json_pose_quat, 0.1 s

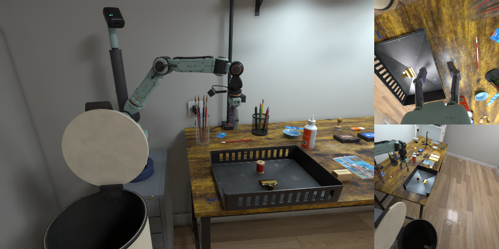R 426 -170 168, -1 0 -100, -1 100 0, 48. Camera 220 -900 458, 4 93 -36, 100 -6 -4
{"arm": {"position": [0.426, -0.170, 0.168], "rotation": [0.004, 0.004, -1.000, -0.001], "gripper": 0.048}}

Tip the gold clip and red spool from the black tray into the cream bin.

{"arm": {"position": [0.486, -0.182, 0.119], "rotation": [0.001, 0.004, -1.000, 0.000]}}
